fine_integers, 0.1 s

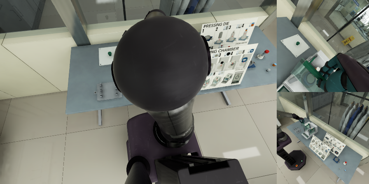R 495 49 358, 4 -7 -100, 98 20 2, 4, tips 15 36 124, 21 56 126, 4 54 125, -13 50 122, -28 51 109. Base. Camera 2 145 846, 42 -7 -90, -16 -99 0
49460,4891,35787,19428,23760,-455,378,1538,3611,12421,2073,5620,12608,439,5358,12505,-1263,5005,12159,-2778,5089,10875,0,0,0

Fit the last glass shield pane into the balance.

51097,629,36076,19406,23713,-558,0,1587,5466,11722,2031,4420,12178,462,4912,12253,-1192,4780,12096,-2764,5076,10870,2,11,-1
